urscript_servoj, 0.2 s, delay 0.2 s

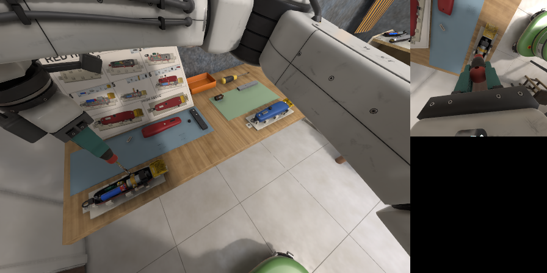R joints 12 95 -79 110 98 -99 -25, 747 293 1064, 0 -1 -100, -82 -57 0, 31. Torso joints 393. Base. Head -28 54. Camera 507 161 1304, 51 -27 -81, -47 -88 0
servoj([0.2103, 1.6522, -1.3728, 1.9240, 1.7168, -1.7358, -0.4422])
rq_move(171)
set_torso([0.393])
set_base([0.000, 0.000, 0.0000])
set_head([-0.4882, 0.9502])

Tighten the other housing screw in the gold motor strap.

servoj([0.2192, 1.6524, -1.3716, 1.9388, 1.7102, -1.7312, -1.3784])
rq_move(197)
set_base([0.000, 0.000, 0.0001])
